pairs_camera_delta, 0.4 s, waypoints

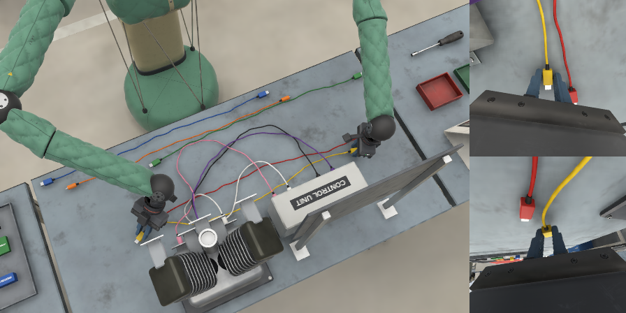R -305 255 1488, -37 76 53, 82 54 -19, 17. L 431 -23 1616, -14 33 93, 10 -93 35, 24. Base. Camera 2401, 1 -35 -94

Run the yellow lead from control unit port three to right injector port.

R: position x=+0 y=+0 z=+0 rotation rx=+0.0 ry=+0.1 rz=+0.0 grip=-17 | L: position x=-4 y=+0 z=-1 rotation rx=-2.5 ry=+24.6 rz=-9.2 grip=-1
